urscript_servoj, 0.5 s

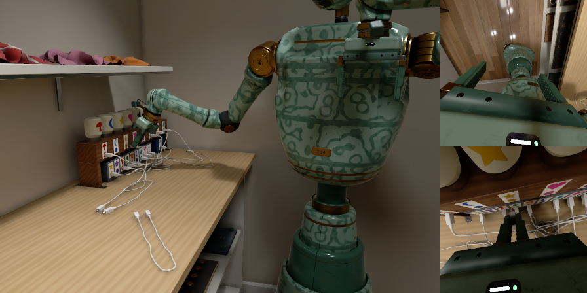R joints -13 33 54 102 55 -105 61, 236 -710 121, 19 -47 -86, -93 -38 0, 11. L joints 117 42 -87 133 -101 112 -125, 295 141 359, 0 0 -100, 0 -100 0, 110. Torso joints 406. Base. Camera 1132 300 412, -81 -55 -22, -56 83 0
servoj([-0.2290, 0.5784, 0.9449, 1.7746, 0.9568, -1.8330, 1.0647]) # right
rq_move(230) # right
servoj([2.0433, 0.7345, -1.5167, 2.3200, -1.7709, 1.9541, -2.1770]) # left
rq_move(0) # left
set_torso([0.406])
set_base([0.000, 0.000, 0.0000])

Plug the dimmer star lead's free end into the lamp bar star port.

servoj([-0.2110, 0.5911, 0.9412, 1.7465, 0.9413, -1.8367, 1.0877]) # right
rq_move(255) # right
set_base([0.000, 0.000, -0.0001])
